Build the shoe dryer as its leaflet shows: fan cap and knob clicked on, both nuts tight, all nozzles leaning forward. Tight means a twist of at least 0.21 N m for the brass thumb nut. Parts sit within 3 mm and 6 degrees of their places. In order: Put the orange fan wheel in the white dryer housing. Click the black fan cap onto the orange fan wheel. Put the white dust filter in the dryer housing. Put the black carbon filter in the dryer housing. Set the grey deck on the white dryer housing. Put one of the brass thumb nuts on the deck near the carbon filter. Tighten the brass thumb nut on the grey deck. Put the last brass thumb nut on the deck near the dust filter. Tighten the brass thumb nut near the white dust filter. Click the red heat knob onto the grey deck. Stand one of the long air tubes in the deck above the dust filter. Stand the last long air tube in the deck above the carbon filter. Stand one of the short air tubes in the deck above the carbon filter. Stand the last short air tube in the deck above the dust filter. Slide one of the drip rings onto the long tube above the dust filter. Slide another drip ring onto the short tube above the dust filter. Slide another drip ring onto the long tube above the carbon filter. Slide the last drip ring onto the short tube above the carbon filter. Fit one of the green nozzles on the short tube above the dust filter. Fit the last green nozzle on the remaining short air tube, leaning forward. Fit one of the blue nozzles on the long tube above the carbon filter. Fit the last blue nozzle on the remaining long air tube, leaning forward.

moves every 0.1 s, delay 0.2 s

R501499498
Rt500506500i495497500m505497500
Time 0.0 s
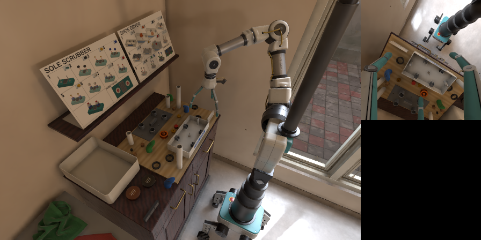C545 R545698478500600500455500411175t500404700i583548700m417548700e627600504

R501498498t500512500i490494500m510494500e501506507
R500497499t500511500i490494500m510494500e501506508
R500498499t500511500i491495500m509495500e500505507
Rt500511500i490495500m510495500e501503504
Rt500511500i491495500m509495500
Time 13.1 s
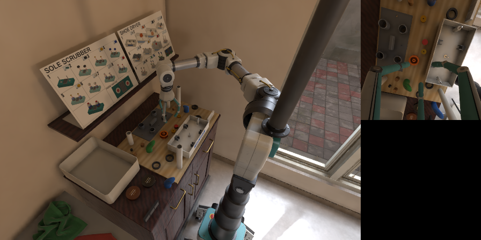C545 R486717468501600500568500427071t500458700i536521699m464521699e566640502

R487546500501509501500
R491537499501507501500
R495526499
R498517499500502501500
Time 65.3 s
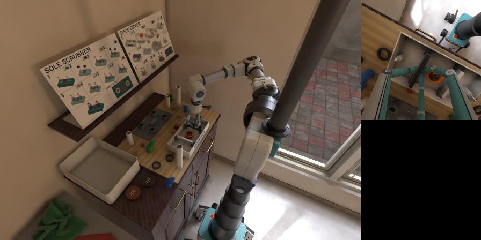C545 R527738475498600505448503414008t500485699i507504697m495505698e608649506

R498503499
R499504499
R500505499
R501506498
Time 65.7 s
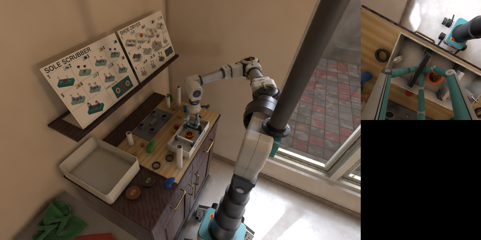C545 R527739475503600502448503414008t500485699i507504697m495504698e605650507

R501506498
R500499499
R501498499
hold
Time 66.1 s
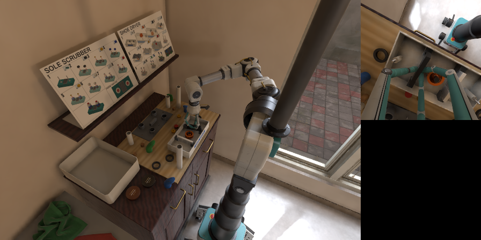C545 R527741475503600502448503414008t500485699i507504697m495504698e605650507

hold
hold
hold
hold
R500500498
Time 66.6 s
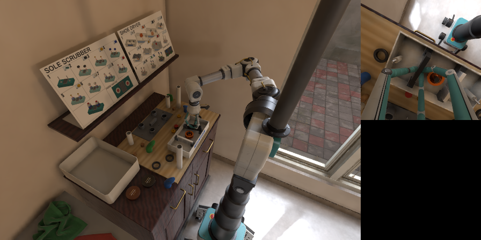C545 R527740475503600502448503414008t500485699i508504698m495504698e605650507

R500503498
R500505498
R500507499
R501509499
R501498499
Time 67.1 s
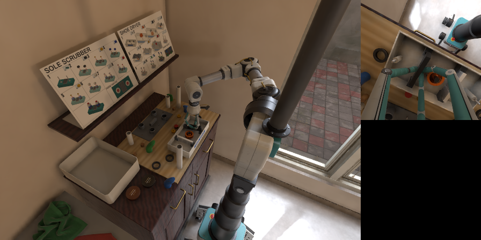C545 R527741475502600502448503414008t500485699i508504697m495504697e605650507

hold
hold
hold
hold
